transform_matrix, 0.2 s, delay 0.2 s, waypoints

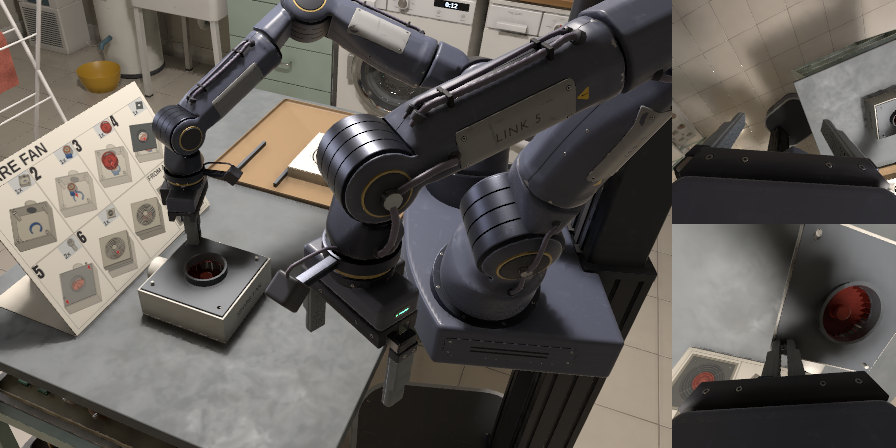R 565 -33 77, -1 0 -100, -4 100 0, 8. L 250 424 321, 0 0 -100, 70 -71 0, 110. Base. Camera 249 834 805, 4 -79 -61, -100 -8 4
right matrix: -0.999 -0.045 -0.007 0.565 -0.045 0.999 0.003 -0.033 0.007 0.004 -1.000 0.077; gripper: 0.008
left matrix: 0.714 0.700 0.004 0.250 0.700 -0.714 0.000 0.424 0.003 0.003 -1.000 0.321; gripper: 0.110
base: 0.000 0.000 0.000

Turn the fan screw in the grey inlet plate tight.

right matrix: -0.967 0.255 -0.007 0.565 0.255 0.967 0.005 -0.033 0.008 0.003 -1.000 0.077; gripper: 0.000
left matrix: 0.714 0.700 -0.001 0.250 0.700 -0.714 0.003 0.424 0.001 -0.003 -1.000 0.321
base: 0.000 0.000 0.001
